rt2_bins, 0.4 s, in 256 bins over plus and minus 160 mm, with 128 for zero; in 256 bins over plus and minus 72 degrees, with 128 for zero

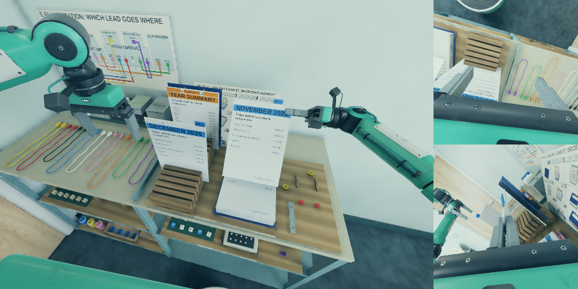R 706 -153 310, 9 100 -1, 76 -8 -65, 4. L 435 323 379, 0 0 -100, 0 100 0, 110. Base. Camera 136 13 678, 70 11 -70, 16 -99 0

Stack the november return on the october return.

0 143 125 90 130 158 128 255 128 128 128 128 128 128 0 128 128 128
